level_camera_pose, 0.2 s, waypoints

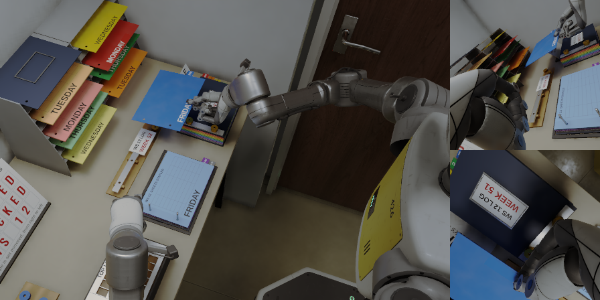R -21 994 847, -91 28 31, 27 96 -8, 0, tips 18 47 133, 18 57 135, 7 48 68, -11 47 60. L -135 968 459, -5 96 26, 20 27 -94, 0, tips 25 -67 94, 24 -59 109, 6 -43 69, -11 -41 63. Base. Camera 1128, 6 82 57, 100 -8 0
R495748462409528531527596492000t500500500i500500500m500500500r500500500 L466742365495596526520527406000t500500500i500500500m500500500r500500500 B500500500

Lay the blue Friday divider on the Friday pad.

R497749448408524531524597495000t505539476i508461474m500500501 Lt499501508i499507465
